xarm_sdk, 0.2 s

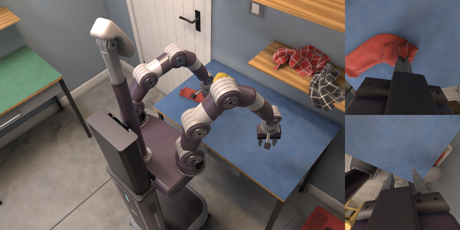R 378 -362 952, 14 1 -99, 63 -78 8, 50. L 489 74 811, 10 0 -99, -49 -87 -5, 4. Base. Camera -384 -659 2066, 41 51 -76, 70 -71 -9
right.set_servo_cartesian([378.0, -362.4, 951.9, 175.3, -6.4, 39.4])
right.set_gripper_position(449)
left.set_servo_cartesian([488.7, 74.0, 810.8, -177.2, -5.2, -29.4])
left.set_gripper_position(37)
base.move(0.0, 0.0, 0.0)

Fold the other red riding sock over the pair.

right.set_servo_cartesian([378.1, -362.4, 951.9, 175.3, -6.4, 39.4])
left.set_servo_cartesian([488.0, 69.8, 799.7, -176.5, -5.2, -33.2])
left.set_gripper_position(0)
base.move(0.2, 0.0, 0.0)
